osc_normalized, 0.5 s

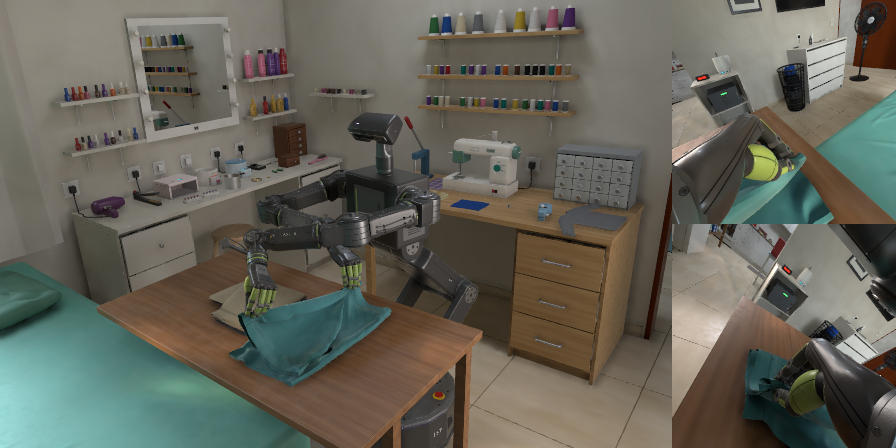R 305 162 871, 2 26 -97, 5 97 26, 2, tips 14 30 124, 21 46 124, 2 47 126, -13 47 122, -27 49 109. L 704 186 929, 47 16 -87, -5 -98 -20, 0, tips 14 -37 126, 21 -50 126, 5 -52 126, -13 -47 122, -28 -49 110. Base. Camera 1270 1388 1644, -56 -76 -34, -79 60 -5

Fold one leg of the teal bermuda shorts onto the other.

[-0.053, 0.191, 0.162, 0.010, -0.005, -0.013, 1.00, 0.000, 0.000, 0.000, 0.000, 0.000, 0.000, 0.000, 0.000, 0.000, 0.000, 0.000, 0.000, 0.000, 0.000, 0.000, -0.081, 0.272, 0.312, -0.040, 0.039, -0.027, 1.00, 0.000, 0.000, 0.000, 0.000, 0.000, 0.000, 0.000, 0.000, 0.000, 0.000, 0.000, 0.000, 0.000, 0.000, 0.000, 0.000, 0.000, 0.000]
